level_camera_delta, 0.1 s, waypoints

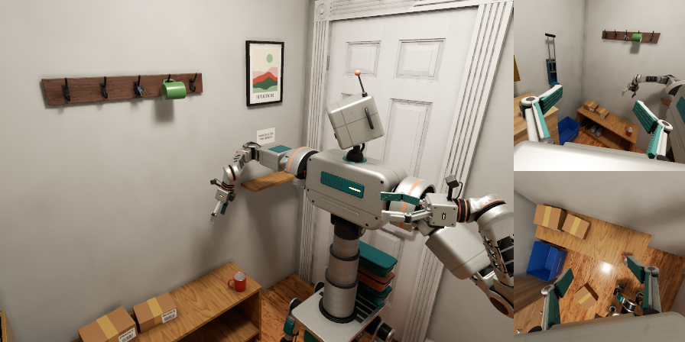R -204 780 1382, -31 95 3, 33 8 94, 116. L 357 400 780, -93 9 34, 35 8 93, 144. Camera 1350, 0 35 94, 100 0 0

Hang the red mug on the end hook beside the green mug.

R512568514505495495503 L500500500
